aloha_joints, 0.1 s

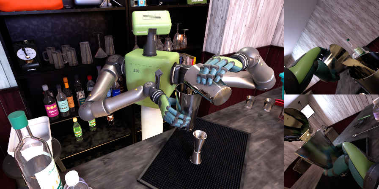R joints 67 -2 -78 122 5 -69 145, 338 285 1205, -5 98 -19, 100 5 1, 67, tips 15 3 125, 20 86 126, 4 85 125, -13 84 122, -28 82 109. L joints 99 108 -59 131 112 -35 -5, 398 336 1358, 71 -26 -65, -54 40 -74, 68, tips 15 -3 124, 21 -87 125, 4 -86 125, -13 -85 122, -27 -83 109. Camera 929 371 1603, -79 -38 -48, -42 91 -2
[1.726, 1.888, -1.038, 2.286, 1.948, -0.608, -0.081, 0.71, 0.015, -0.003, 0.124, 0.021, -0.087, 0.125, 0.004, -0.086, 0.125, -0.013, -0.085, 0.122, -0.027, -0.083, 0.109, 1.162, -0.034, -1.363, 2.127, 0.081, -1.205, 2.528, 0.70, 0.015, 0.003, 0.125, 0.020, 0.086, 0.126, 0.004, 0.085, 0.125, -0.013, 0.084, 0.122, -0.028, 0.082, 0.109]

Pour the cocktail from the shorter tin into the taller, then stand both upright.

[1.736, 1.889, -1.025, 2.303, 1.921, -0.603, -0.122, 0.56, 0.015, -0.023, 0.124, 0.021, -0.076, 0.124, 0.004, -0.079, 0.124, -0.012, -0.082, 0.122, -0.027, -0.082, 0.109, 1.163, -0.034, -1.362, 2.128, 0.082, -1.206, 2.527, 0.55, 0.015, 0.022, 0.125, 0.020, 0.075, 0.126, 0.004, 0.077, 0.124, -0.012, 0.081, 0.122, -0.027, 0.082, 0.109]
